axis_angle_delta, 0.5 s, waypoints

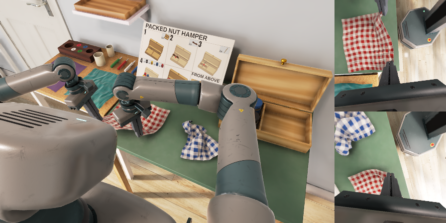R 467 148 860, 4 0 -100, -83 55 -3, 2. L 479 345 863, -1 -21 -98, -100 5 0, 2. Base. Camera 28 -169 1569, 61 26 -75, 33 -94 -5

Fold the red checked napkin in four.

right position: -3.1 -1.4 10.9; rotation: 0.32 -0.06 0.95 10.3; gripper: 0.0
left position: -3.0 -0.2 10.8; rotation: -0.32 0.15 -0.93 0.2; gripper: 0.0
base: 0.1 0.0 0.0
